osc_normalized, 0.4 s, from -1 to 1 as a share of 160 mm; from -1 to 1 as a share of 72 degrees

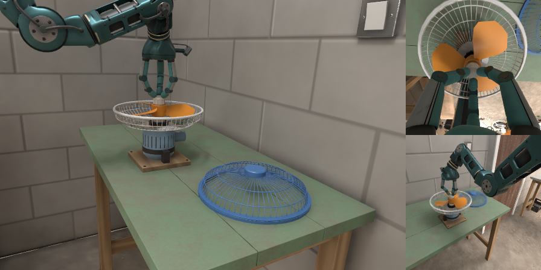R 546 169 211, 0 0 -100, -17 -99 0, 16, tips 0 -16 152, 14 8 152, -14 8 152. Base. Camera 484 -697 336, 22 94 -28, 98 -21 5

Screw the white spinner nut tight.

[0.000, 0.001, 0.028, 0.002, 0.000, -0.540, 0.79, 0.000, 0.000, 0.000, 0.000, 0.000, 0.000, 0.000, 0.000, 0.000, 0.000, 0.000, 0.000]
